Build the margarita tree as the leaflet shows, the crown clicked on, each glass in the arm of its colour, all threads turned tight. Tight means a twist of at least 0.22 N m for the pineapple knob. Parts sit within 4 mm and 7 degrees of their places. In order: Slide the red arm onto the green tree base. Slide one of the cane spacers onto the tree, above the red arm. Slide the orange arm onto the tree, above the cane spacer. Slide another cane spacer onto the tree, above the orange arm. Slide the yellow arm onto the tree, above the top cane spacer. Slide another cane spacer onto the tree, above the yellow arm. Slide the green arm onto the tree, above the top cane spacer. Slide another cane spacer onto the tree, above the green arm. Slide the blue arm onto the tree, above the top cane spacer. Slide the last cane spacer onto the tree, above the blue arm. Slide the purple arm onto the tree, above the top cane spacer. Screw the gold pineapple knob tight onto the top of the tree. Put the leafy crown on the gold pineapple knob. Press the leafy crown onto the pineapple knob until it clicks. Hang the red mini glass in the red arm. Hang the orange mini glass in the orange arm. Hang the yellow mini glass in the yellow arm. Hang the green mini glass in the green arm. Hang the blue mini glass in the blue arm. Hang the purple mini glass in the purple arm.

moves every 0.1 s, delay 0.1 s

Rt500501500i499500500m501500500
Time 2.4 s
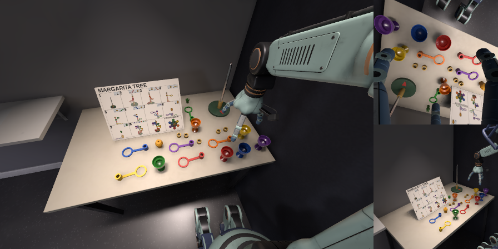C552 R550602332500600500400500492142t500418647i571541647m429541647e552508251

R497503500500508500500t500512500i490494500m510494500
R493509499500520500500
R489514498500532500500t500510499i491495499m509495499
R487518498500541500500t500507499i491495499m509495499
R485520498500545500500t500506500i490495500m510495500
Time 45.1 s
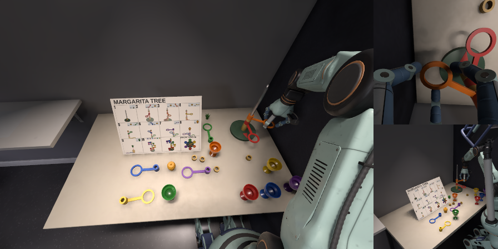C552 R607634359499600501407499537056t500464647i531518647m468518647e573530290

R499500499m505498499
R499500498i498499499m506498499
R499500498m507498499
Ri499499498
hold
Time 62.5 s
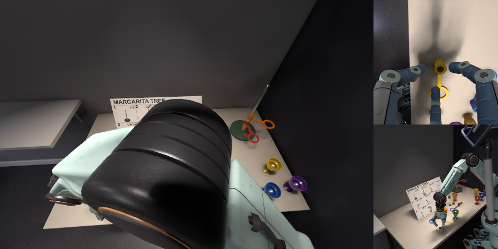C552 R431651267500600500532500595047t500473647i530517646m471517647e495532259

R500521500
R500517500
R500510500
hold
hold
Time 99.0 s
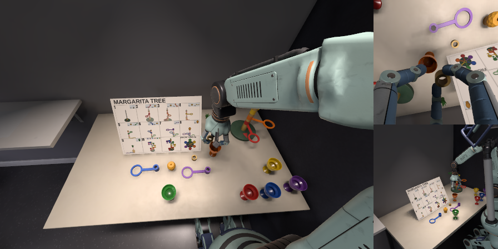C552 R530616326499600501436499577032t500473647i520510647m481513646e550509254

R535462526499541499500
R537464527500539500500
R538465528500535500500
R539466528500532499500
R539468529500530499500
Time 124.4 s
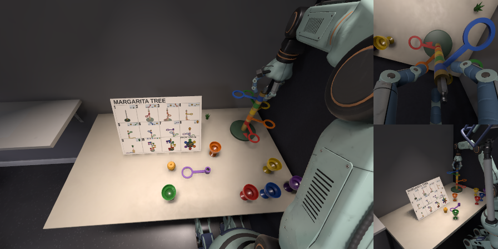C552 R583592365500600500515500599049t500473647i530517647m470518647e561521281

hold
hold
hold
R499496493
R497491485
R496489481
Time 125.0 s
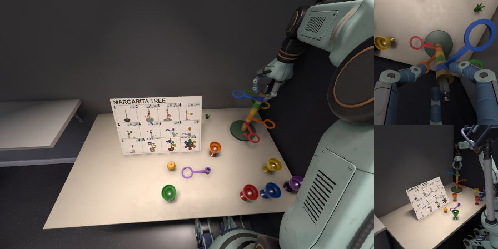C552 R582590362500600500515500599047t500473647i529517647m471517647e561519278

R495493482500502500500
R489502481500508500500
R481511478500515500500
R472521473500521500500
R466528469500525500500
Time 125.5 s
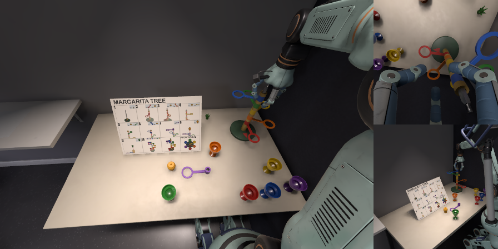C552 R574594350500600501535499594047t500473647i529517647m471517647e556513266

R464531468500526500500
R463532469500525501500
R463533468500524501500
R463533469499523501500
R463534469499523501500
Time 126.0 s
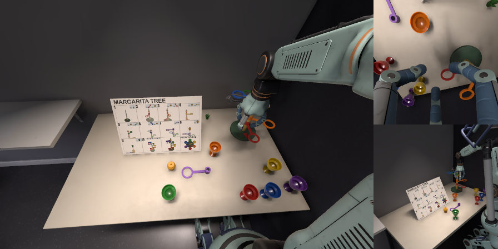C552 R554611332500600500573500568047t500473647i529517647m471517647e552509255

R464534469500523500500
R464534469500523500500
R463534470500523501500
R463536471500522501500
R464536472500521501500
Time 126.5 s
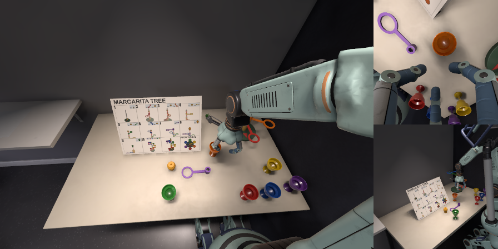C552 R535630316501600500595499532047t500473647i529517647m471517647e550509254

R467535474500519501500
R471533478500515501500
R479526485500510501500
R486518490500506501500
R493509495
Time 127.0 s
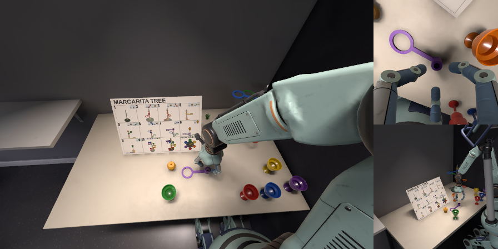C552 R521646305500600500600499508047t500473647i529517647m471517647e545512262

R498503498499501500500
hold
hold
R500507501
R500514501501500501500
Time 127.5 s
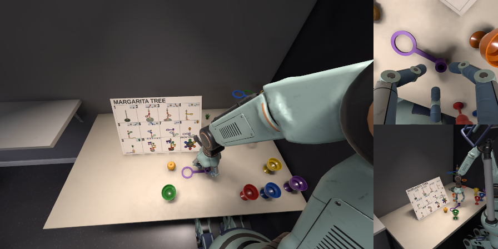C552 R521648305501600500600500507047t500473647i529517647m471517647e544512264

R500519500
R500521500
R500520500
R500517500
R500509500
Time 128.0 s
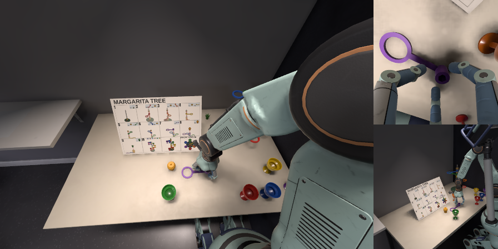C552 R521658305500600500600500507047t500473647i529517647m471517647e540517272

R500503500
hold
hold
Ri487493500m513493500
hold
hold
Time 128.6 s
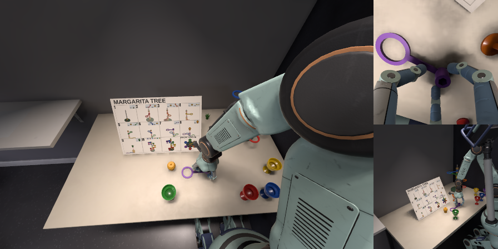C552 R521659305500600500600500507035t500473647i521512647m479512647e540517273

hold
Ri494497499m505497499
Ri492496498m508496498
Ri490496497m510496497
Ri488497496m512496495
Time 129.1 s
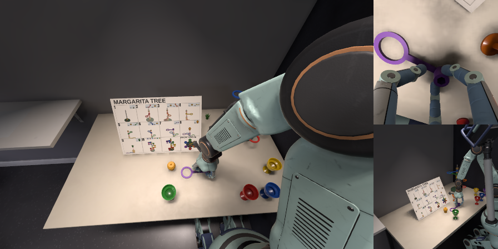C552 R521659305500600500600500507029t500473647i519508648m481508648e540517273

Ri487499495m514498494
Ri486501494m515500493
hold
hold
R500491500
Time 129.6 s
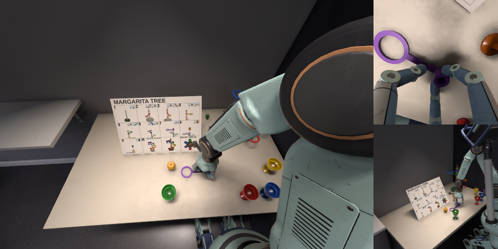C552 R521659305500600500600500507029t500473647i518510647m482509646e540517273

R501479501
R505467505500498500500
R510457510500496500500
R517453517499493500500
R524451524499491500500
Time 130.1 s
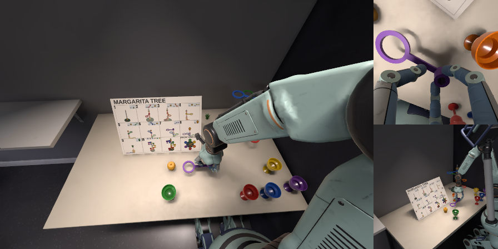C552 R525640309499600500599501514029t500473647i518510647m482509646e548510259

R528454528500491500500
R531455530500490499500
R531456531500490499500
R531456532500491499500
R532458532500491499500
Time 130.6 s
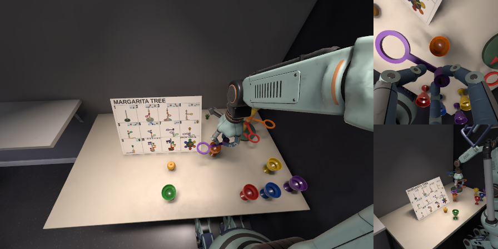C552 R541615325499600500595501531029t500473647i518510647m482509646e551508251

R532458532500491499500
R532458532500491499500
R532458533500491499500
R533459533500491500500
R534461534500491500500
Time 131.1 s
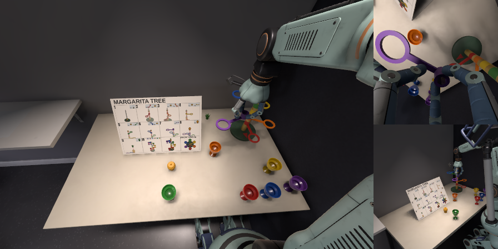C552 R558592343499600500588501547029t500473647i518510647m482509646e553510259

R535463534500491499500
R535465535500492499500
R534469535500493499500
R532475533500494499500
R525483526
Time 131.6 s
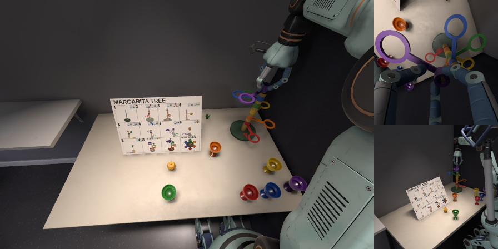C552 R576574361499600500581501559029t500473647i518510647m482509646e559518277

R517490518500498500500
R508496509
R503500504
hold
hold
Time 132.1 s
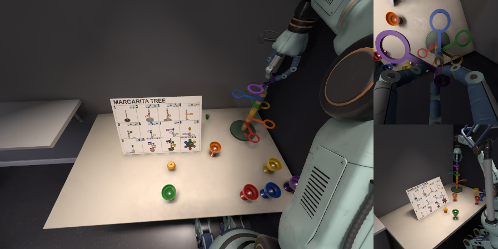C552 R581571366499600500579501561029t500473647i518510647m482509646e562523283

R499505499501500499500
R498510499501499499500
R498513499
R500514500
R500516500
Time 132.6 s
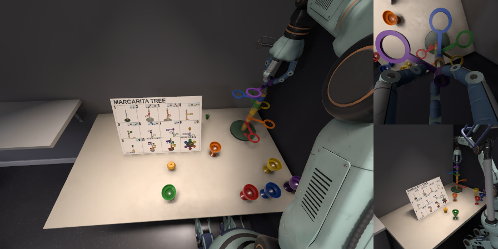C552 R581576366500600500579500561029t500473647i518510647m482509646e561522281

R500518500
R500519499
R500518499
R500511500
hold
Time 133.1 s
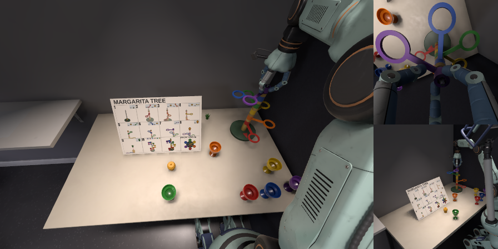C552 R581585366500600500579499561029t500473647i518510647m482509646e561521281

R500501500
hold
hold
Rt500489500i509505500m490505500
Ri513507500m488507499
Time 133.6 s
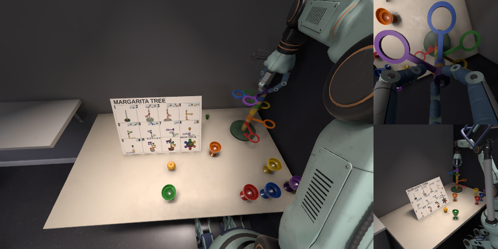C552 R581585366500600501579499561033t500471647i519511647m481510646e561521281

Ri512507499m490506498
Ri513507500m487508500
Ri506504500m493505501
Ri502501500m497503501
Ri499500500
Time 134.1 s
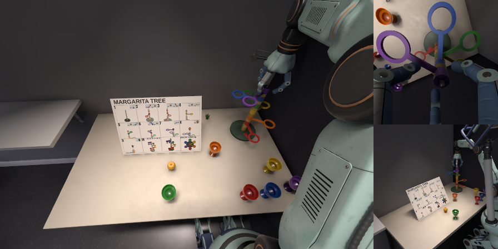C552 R581585366500600501579500561060t500462647i533519647m467519646e561521281

hold
Ri499500500m501499501
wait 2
R494495496
R487490491
R480486485500499500500
R475485481500497500500
R466488476500491500500
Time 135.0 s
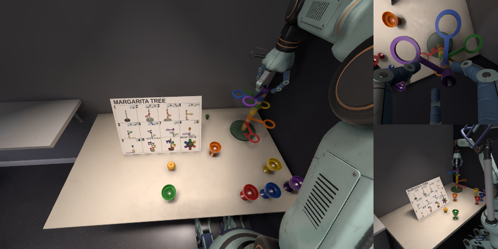C552 R573580360500600501578499563059t500462647i533519647m468519647e557517274

R457493472500484500500
R452502471499477501500
R451510471499473501500
R453516473499471501500
R455520475499469500500
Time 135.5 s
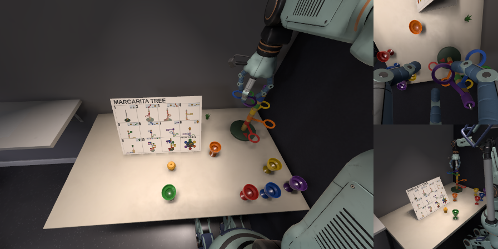C552 R551581346500600501550499587059t500462647i533519647m468518647e551510258

R456525476500468501500
R455529477500467501500
R457532477499467501500
R458533478499467501500
R459536479500468501500
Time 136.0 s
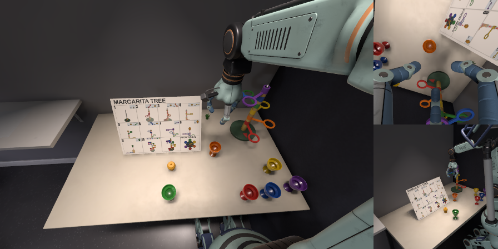C552 R527597333500600500491500600059t500462647i533519647m468518647e550508253

R460537480500469500500
R461537481499469500500
R461538481499469501500
R461539481500470501500
R461540481500471501500
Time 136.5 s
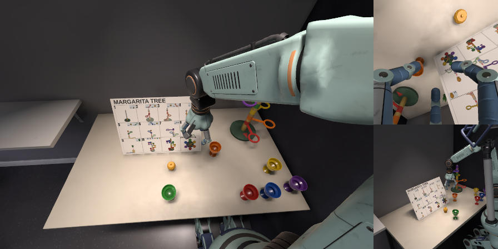C552 R506617321500600500437501578059t500462647i533519647m468518647e544511259

R462540481500473501500
R463539482500475501500
R464538482500478501500
R468534484499483500500
R476525489500489500500
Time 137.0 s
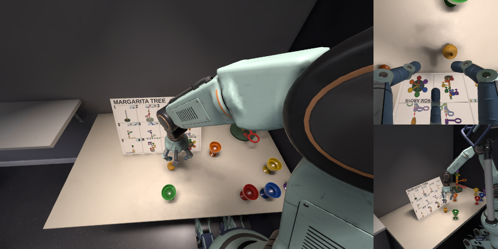C552 R486638311501600500409500541059t500462647i533519647m468518647e531517269

R484517493500494501500
R493508496
R498502498500499501500
hold
hold
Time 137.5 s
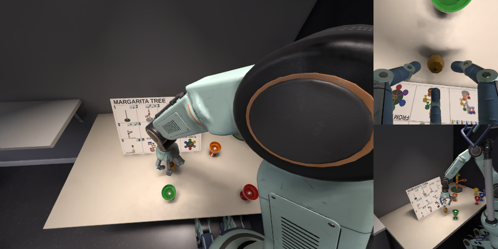C552 R480644308500600500405500532059t500462647i533519647m468518647e527519271

R500507501
R500515501
R500520501
R500521501
R500520500
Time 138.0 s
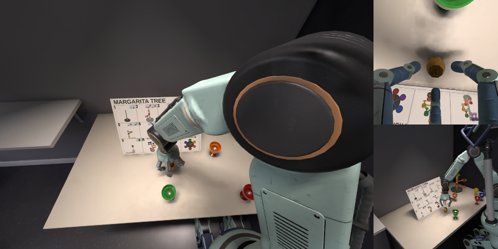C552 R480651308500600500405500533059t500462647i533519647m468518647e524522274

R500517500
R500510500
hold
hold
hold
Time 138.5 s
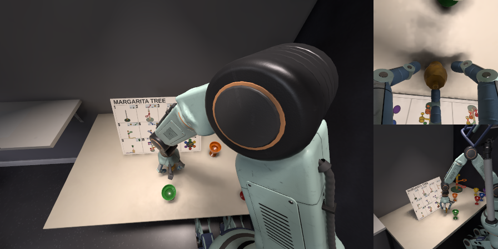C552 R480657309500600500405500533059t500462647i533519647m468518647e521525277

Rt500513500i488493500m511494500
hold
hold
Rt500505500
Rt500506499i494496499m504497499
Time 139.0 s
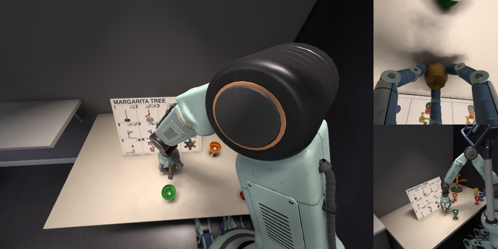C552 R480657309500600500405500533039t500473648i524514647m476514648e522525277

Rt500507498i492495498m506496498
Rt500508496i490493497m508495497
Rt500509495i488492495m510494495
Rt500510494i487490494m512493494
Rt500511495i486489493m514492494
hold
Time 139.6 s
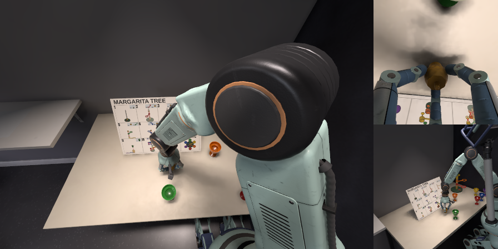C552 R480657309500600500405500533037t500474646i523513647m477513647e522525277

hold
R500492500
R501481500
R504469502500498500500
R509460505500494500500
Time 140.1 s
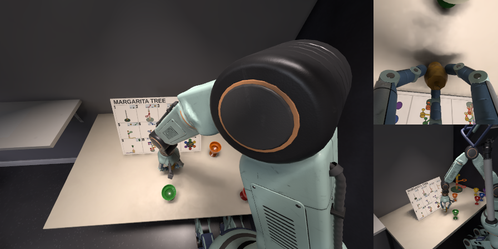C552 R480651309500600500405500532036t500474646i523513647m477513646e525521273

R518455511500489500500
R527454516500485500500
R532456519499482500500
R535458521500481499500
R536460522500480499500
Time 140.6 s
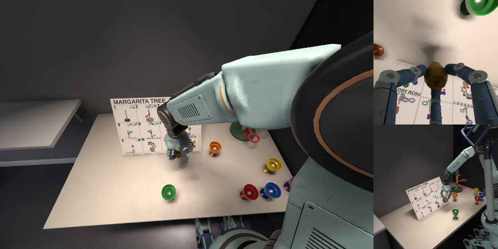C552 R493627316499600500400499507036t500474646i523513647m477513646e540512263

R537461522500481499500
R538461523500482499500
R539462523500482499500
R539463523500482500500
R540464523500482500500
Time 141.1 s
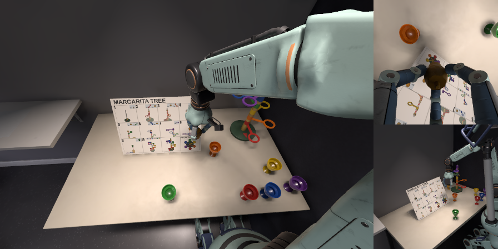C552 R513606329499600500404499473036t500474646i523513647m477513646e548509256

R541465524500483499500
R542466524501483499500
R542468524501482499500
R543469524500482499500
R544471525500482499500
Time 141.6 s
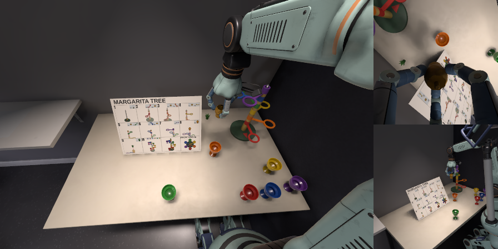C552 R538586343499600500420499440036t500474646i523513647m478513646e550510258

R545473525500482499500
R545476524500483499500
R544480524500484499500
R547483525500484499500
R549486525501485500500
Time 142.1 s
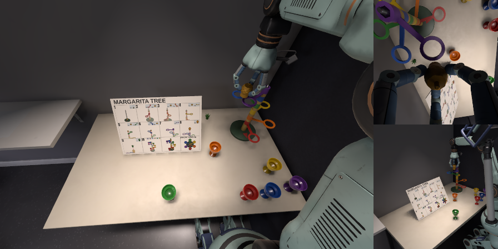C552 R560574355500600499440499420036t500474646i523513647m478513646e555515271

R547489524501487500500
R544492522500489499500
R533496517500493499500
R522499511500496499500
R511499505
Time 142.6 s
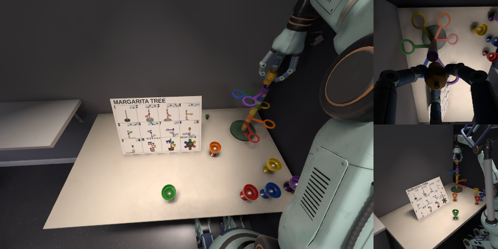C552 R581570367500600499457499410036t500474646i523513647m478513646e563524285

hold
R500500500501500500500
hold
hold
R499505500499500500500
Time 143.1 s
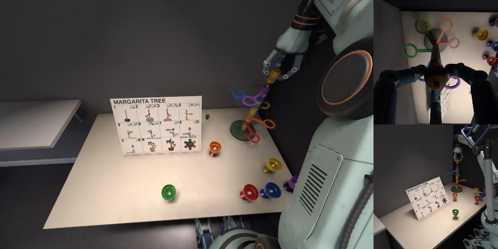C552 R583569368500600500458500409036t500474646i523513647m478513646e563524285

R499509499
R500510499499500500500
R500508500
R500508500
R500508500500502500500
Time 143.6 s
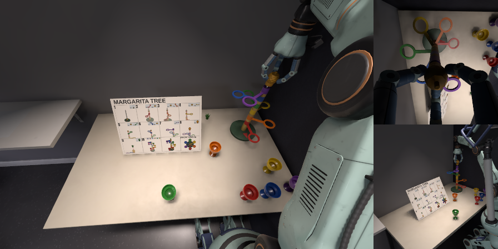C552 R583574368500600499458499409036t500474646i523513647m478513646e563524285

R500504500501513500500
R500501500501526500500
R500500499501541500500t500503501i497500499m502499500
R500500499500551500500t500505501i496500499m503499500
R500501499500556500500t500507501i494500499m505499500
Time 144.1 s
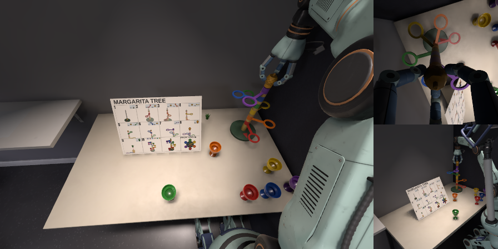C552 R583575368500600500416500446038t500473648i523513647m476513647e563524284

R499501500500557500500t500510499i493499498m508498499
R499501500500556500500t500511497i492498498m510497498
R499501500500557500500t500512494i491496497m512495496
R498501500500556500500
R498501500500556500500
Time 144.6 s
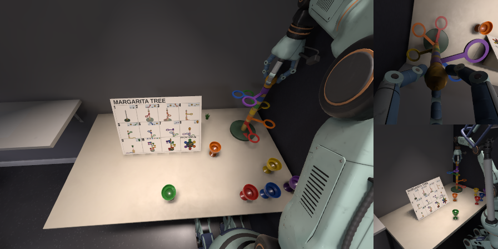C552 R583575368500600500407500537037t500475648i522514647m477515648e562524284

R498500500500556500500t500500498i499497499m502497498
R499500501500557500500t500501498i498496499m503495497
R499500501500557500500t500502497i496494498m505493496
R500500500500556500500t500505497i495495498m507492495
R500500500500557500500t500508498i493495498m509492496
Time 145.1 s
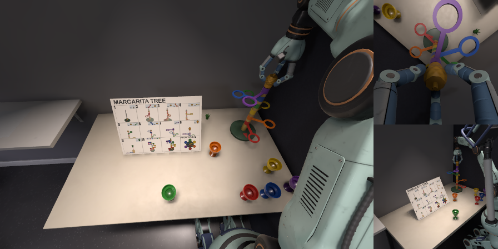C552 R583576368500600500486500599038t500472646i523512647m476513646e562524284

R500499499500556500500t500511498i491496498m511493496
R500499499500557500500
R500499500500557500500
R500499500500556500500
R500500500500556500500t500503499i497499498m503498500
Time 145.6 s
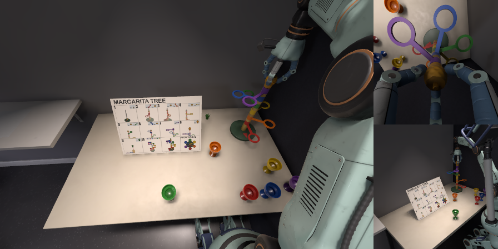C552 R583576368500600500579500562037t500474647i523513647m477513647e563524284

R500500500500557500500t500504498m504498500
R500500500500556500500t500506498i495499497m506496500
R500500500500556500500t500508497i493498497m508494499
R500500499500556500500t500509497i491497497m509493497
R501500499500556500500t500510496i489496496m510492495
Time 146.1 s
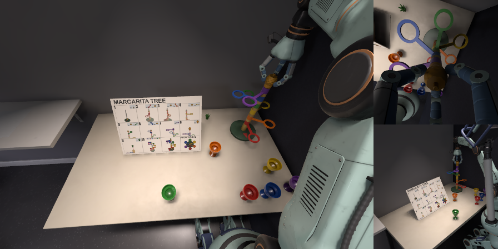C552 R583576368499600500593500462037t500474647i523514646m477514648e563524284

R501499499500556499500
R500499499500556499500
R500499499500555500500t500503500i497499501m502499498
R500499499501547500500t500504500i496498501m503499497
R500499499500534500500t500505499i495497500m504498496
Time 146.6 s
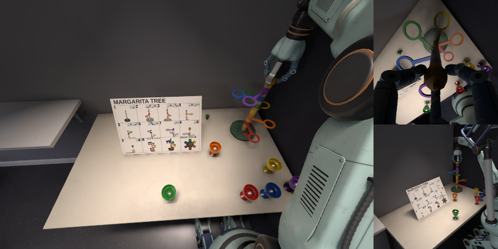C552 R583576368500600500509500400038t500473648i523513648m477514647e563523284

R500499499500519500500t500508498i493496499m506497496
Rt500510496i492496497m508495496
R500500499500501500500t500511495i491496495m510494497
hold
Rt500487500i511506501m489506500
